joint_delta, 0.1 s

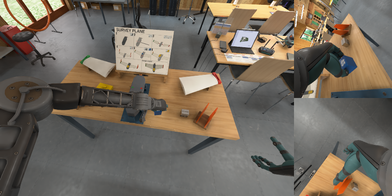R joints 36 117 -60 130 84 -39 -156, 397 -499 190, 86 0 -50, -50 0 -86, 96, tips 15 -12 123, 21 106 124, 4 106 125, -13 107 122. L joints 100 21 -125 93 67 -21 9, 580 -11 110, 36 9 -93, -23 97 0, 39, tips 15 -20 124, 24 -73 126, 6 -74 125, -10 -43 56. Torso joints 426. Base. Head 8 55. Camera 231 10 719, 57 8 -82, 14 -99 0

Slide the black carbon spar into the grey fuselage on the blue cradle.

R500500499500499501500500t500500500i500500500r500500500 L485497503483569520394486t502479495i499511498m500510497r500501500 B500500500
